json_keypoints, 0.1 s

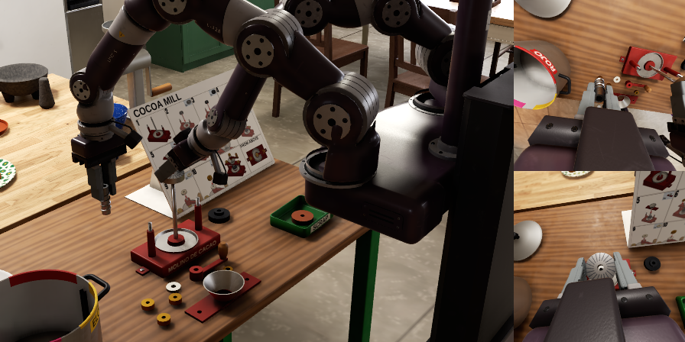R 534 135 1077, 71 6 -70, 8 -100 0, 51. L 513 336 1117, 0 0 -100, -2 -100 0, 20. Base. Camera -499 1088 1786, 57 -69 -45, -77 -64 0
{"right": {"points": [448.9, 127.5, 1161.6, 531.1, 170.4, 1077.5, 536.9, 99.3, 1077.2]}, "left": {"points": [513.5, 336.1, 1236.9, 513.1, 316.5, 1116.8, 513.8, 356.4, 1116.9]}, "base": [0.0, 0.0, 0.000]}

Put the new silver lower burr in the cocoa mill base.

{"right": {"points": [447.7, 126.7, 1156.5, 530.5, 163.6, 1072.5, 535.3, 104.8, 1072.1]}, "left": {"points": [513.4, 335.9, 1237.2, 513.0, 320.4, 1117.2, 513.6, 352.3, 1117.3]}, "base": [0.2, 0.2, 0.000]}
